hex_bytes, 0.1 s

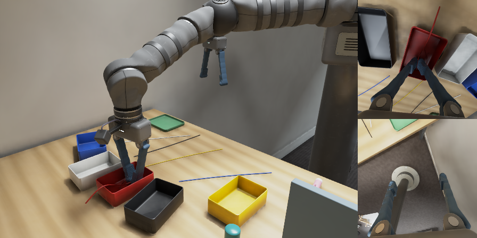R 130 290 1084, 0 100 0, -47 0 88, 124. L -121 411 594, -1 100 0, -81 -1 59, 1. Camera 1233, -1 39 92, 100 2 0

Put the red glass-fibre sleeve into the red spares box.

800800800800800800000800800800800800800D60
